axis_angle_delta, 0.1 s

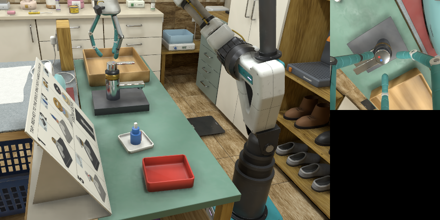R 581 -193 215, 0 0 -100, 57 -82 0, 54, tips 0 -33 200, 29 17 200, -29 17 200. Base. Camera 597 908 585, -18 -86 -48, -98 18 5

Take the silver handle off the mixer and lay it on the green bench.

position: -0.1 0.1 0.1; gripper: 5.4; thumb: 0.0 0.0 0.0; index: 0.0 0.0 0.0; middle: 0.0 0.0 0.0
base: 0.0 0.0 0.0
